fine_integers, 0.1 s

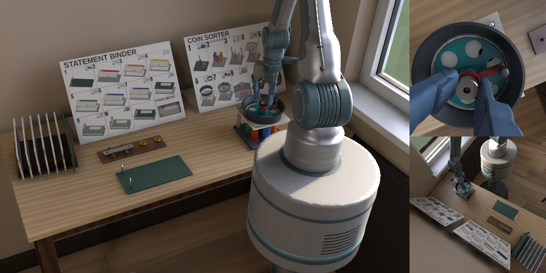R 446 -96 154, 0 -1 -100, -62 -79 0, 27. Base. Camera -825 689 1076, 74 -32 -59, -37 -93 3
44625,-9633,15431,29657,-10207,46,2677,0,0,0

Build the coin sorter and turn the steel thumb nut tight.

44305,-9229,15416,27366,-15478,58,2099,8,-13,-1
